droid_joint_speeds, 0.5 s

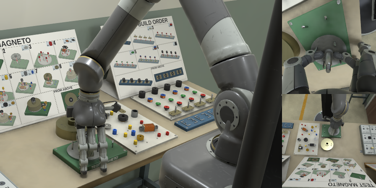R joints 9 40 18 115 -32 33 -140, 542 51 19, 0 0 -100, -92 39 0, 26, tips 0 -27 157, 30 97 176, 0 22 159, -30 98 175. Torso joints 789. Camera -412 871 778, 62 -68 -40, -70 -71 11

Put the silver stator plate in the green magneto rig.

[0.03, -0.07, 0.04, 0.01, 0.01, 0.07, -0.05, 0.81, 0.000, 0.000, 0.000, 0.000, 0.000, 0.000, 0.000, 0.000, 0.000, 0.000, 0.001, -0.002, 0.000]
